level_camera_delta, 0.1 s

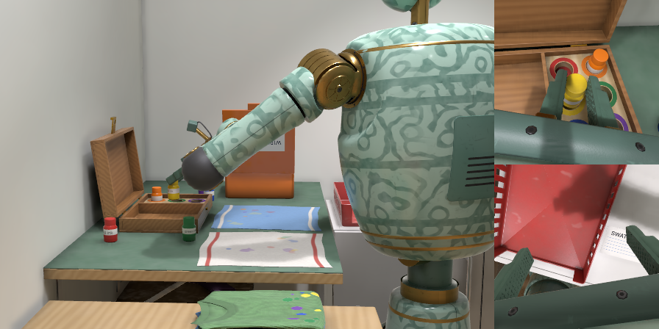R 473 244 1935, -11 97 23, 90 0 43, 110. L -189 306 1735, -76 57 31, 39 2 92, 24. Base. Camera 399, 0 15 99, 100 0 0

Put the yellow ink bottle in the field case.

R500500500 L501505501500500500477 B500500500
